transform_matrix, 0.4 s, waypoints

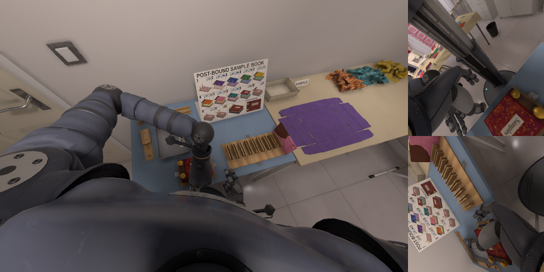R 263 -62 125, 82 58 3, 26 -33 -91, 55, tips 15 12 125, 24 82 125, 7 81 126, -9 40 66, -21 39 59. L 194 63 175, 0 0 -100, 99 15 0, 55, tips 15 -11 124, 24 -82 125, 6 -82 125, -10 -40 66, -22 -39 60. Base. Head 13 63. Camera 112 14 735, 44 11 -89, 23 -97 0
right matrix: 0.515 0.258 0.818 0.263 -0.750 -0.326 0.575 -0.062 0.415 -0.910 0.025 0.125; gripper: 0.055; thumb: 0.015 0.012 0.125; index: 0.024 0.082 0.125; middle: 0.007 0.081 0.126; ring: -0.009 0.040 0.066; little: -0.021 0.039 0.059
left matrix: -0.153 0.988 0.000 0.194 0.988 0.153 -0.004 0.063 -0.004 -0.001 -1.000 0.175; gripper: 0.055; thumb: 0.015 -0.011 0.124; index: 0.024 -0.082 0.125; middle: 0.006 -0.082 0.125; ring: -0.010 -0.040 0.066; little: -0.022 -0.039 0.060
base: 0.000 0.000 0.000
head: 0.234 1.100

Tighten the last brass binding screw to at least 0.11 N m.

left matrix: -0.154 0.988 -0.002 0.195 0.988 0.154 -0.007 0.063 -0.007 -0.003 -1.000 0.174; thumb: 0.015 -0.012 0.124; little: -0.021 -0.039 0.059
base: 0.000 0.000 -0.001
